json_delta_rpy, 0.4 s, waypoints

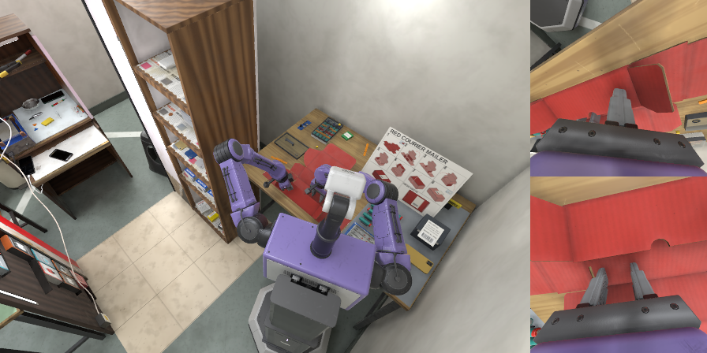R 495 69 155, 1 0 -100, 40 92 0, 41. L 481 220 174, 23 -32 -92, 87 50 4, 0. Base. Camera -335 40 1442, 54 21 -82, 37 -93 0

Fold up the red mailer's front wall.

{"right": {"position": {"x": -1.1, "y": 0.3, "z": -10.1}, "rotation": {"roll": -0.1, "pitch": 0.5, "yaw": 0.3}}, "left": {"position": {"x": -25.1, "y": 23.6, "z": 48.4}, "rotation": {"roll": -2.8, "pitch": -5.6, "yaw": 1.6}, "grip": 0.01}}
